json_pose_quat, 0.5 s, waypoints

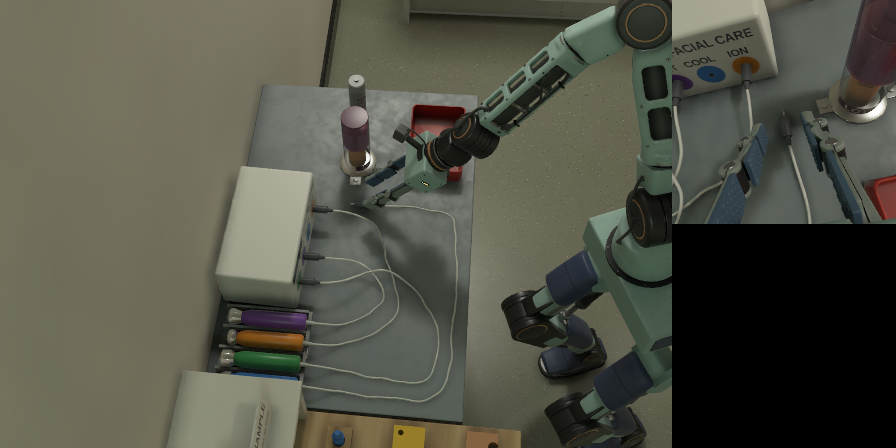R 474 -300 65, 61 -27 -75, -39 -92 1, 42. Camera 736 630 1612, -9 -49 -87, -96 29 -6
{"arm": {"position": [0.474, -0.300, 0.065], "rotation": [0.075, 0.916, -0.184, 0.348], "gripper": 0.042}}

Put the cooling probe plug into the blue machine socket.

{"arm": {"position": [0.488, -0.303, 0.026], "gripper": 0.028}}
